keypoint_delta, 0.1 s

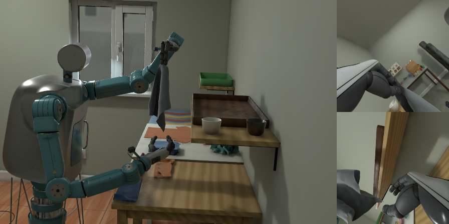R -11 475 1704, 6 -47 88, 100 1 -7, 38, tips 15 20 124, 21 73 125, 4 74 125. L -14 153 1756, -10 77 -63, 12 64 76, 0, tips 15 -35 126, 22 -47 125, 5 -46 124. Base. Camera 710, 1 21 98, 100 -4 0

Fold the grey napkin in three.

R501494507508500499492500500t500505500i500495500m500495500 Lt503473490i497515494m500504497
